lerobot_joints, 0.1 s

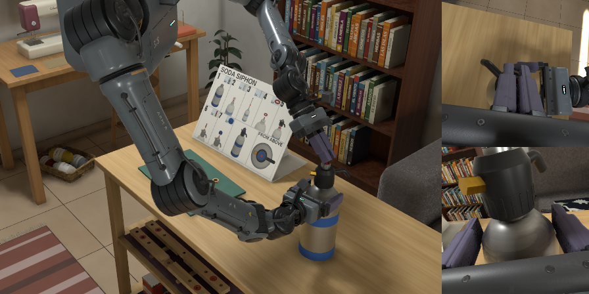R joints 27 16 -85 58 24 27 -136, 482 79 983, 52 85 -7, 85 -52 0, 90. L joints 58 48 -96 113 -15 -37 -100, 484 78 1095, 55 -44 -71, -62 -78 -1, 7. Torso joints 677. Base. Camera 438 -1180 1847, -16 85 -51, 98 18 0
{"right_j1.pos": 27.4, "right_j2.pos": 16.0, "right_j3.pos": -85.5, "right_j4.pos": 58.1, "right_j5.pos": 23.6, "right_j6.pos": 26.7, "right_j7.pos": -136.1, "right_grip.pos": 96, "left_j1.pos": 58.2, "left_j2.pos": 48.1, "left_j3.pos": -96.3, "left_j4.pos": 113.3, "left_j5.pos": -15.1, "left_j6.pos": -36.5, "left_j7.pos": -100.0, "left_grip.pos": 8, "t1.pos": 676.7, "forward.pos": 0.0, "left.pos": 0.0, "turn_left.pos": 0.0}

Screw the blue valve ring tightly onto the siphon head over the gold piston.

{"right_j1.pos": 27.4, "right_j2.pos": 16.1, "right_j3.pos": -85.6, "right_j4.pos": 58.3, "right_j5.pos": 23.5, "right_j6.pos": 26.4, "right_j7.pos": -136.2, "right_grip.pos": 86, "left_j1.pos": 58.2, "left_j2.pos": 48.1, "left_j3.pos": -96.2, "left_j4.pos": 113.3, "left_j5.pos": -15.1, "left_j6.pos": -36.5, "left_j7.pos": -100.0, "left_grip.pos": 30, "t1.pos": 676.6, "forward.pos": 0.0, "left.pos": 0.0, "turn_left.pos": 0.0}
